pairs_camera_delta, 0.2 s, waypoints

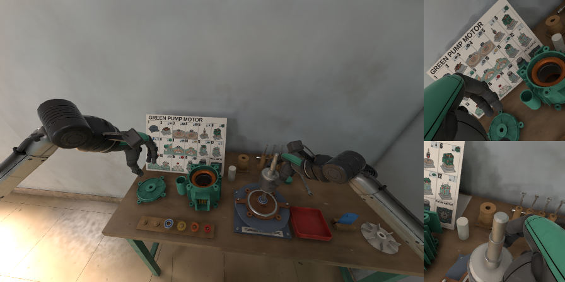R 198 120 528, -47 67 57, 20 -56 81, 54, tips 12 9 125, 24 77 126, 6 79 126, -10 43 56, -22 42 51. L -187 69 440, 1 80 60, -25 59 -77, 36, tips 15 -21 125, 24 -72 125, 7 -72 125, -10 -40 66, -21 -40 59. Base. Camera 633, -1 -80 -59

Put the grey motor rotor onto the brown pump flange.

R: position x=+0 y=+5 z=+2 rotation rx=-0.1 ry=+0.0 rz=+0.1 grip=-15 thumb thumb_x=+8 thumb_y=+47 thumb_z=-14 index index_x=-2 index_y=-24 index_z=-6 middle middle_x=-1 middle_y=-24 middle_z=-8 ring ring_x=+1 ring_y=-1 ring_z=+1 little little_x=+1 little_y=-1 little_z=+1 | L: position x=+0 y=+0 z=-1 rotation rx=+0.1 ry=+0.0 rz=+0.0 grip=+1 thumb thumb_x=+0 thumb_y=+0 thumb_z=+0 index index_x=+0 index_y=+1 index_z=+0 ring ring_x=+0 ring_y=+0 ring_z=+0 little little_x=+0 little_y=+0 little_z=+0 | base forward=+0 left=+0 turn_left=+0.0
